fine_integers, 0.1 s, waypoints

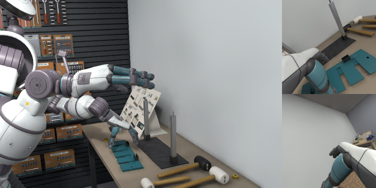R 397 -667 532, 94 9 -34, 21 -92 34, 119, tips 21 -14 152, 30 130 154, 6 130 155. L 571 34 67, 2 -1 -100, -99 10 -2, 119, tips 21 14 152, 30 -130 153, 5 -130 155. Base. Camera 114 -1455 693, 35 91 -22, 93 -37 -4
39739,-66722,53236,23783,5650,17057,11900,2129,-1355,15192,2995,12957,15361,574,13025,15452,57083,3434,6690,-21015,23191,-274,11900,2128,1405,15170,2987,-12982,15343,526,-13039,15471,0,0,0

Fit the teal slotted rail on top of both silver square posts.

39672,-66705,53212,23813,5639,17022,11900,2124,-1353,15192,2996,12954,15362,572,13023,15453,57082,3433,6390,-21015,23193,-275,11900,2146,1411,15169,2981,-12999,15337,532,-13057,15470,1,-18,-1
